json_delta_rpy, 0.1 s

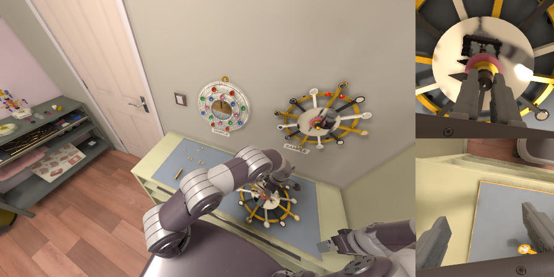R 293 -390 915, 0 0 -100, -34 94 0, 94. L 445 -128 887, -4 0 -100, -95 31 3, 19. Base. Camera 17 31 1609, 64 29 -71, 41 -91 0

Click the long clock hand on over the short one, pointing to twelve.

{"left": {"grip": 0.37}}
